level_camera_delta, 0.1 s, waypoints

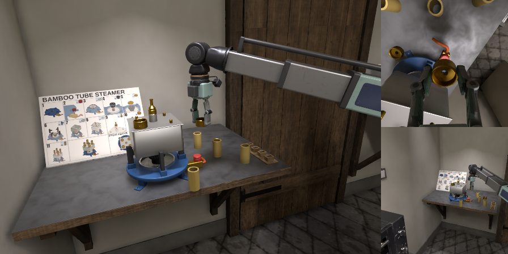R 27 245 826, 1 100 0, 72 -1 -69, 42. Base. Camera 430, -2 31 95, 100 5 0

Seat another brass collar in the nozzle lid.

R469479520501500501490 B500500500
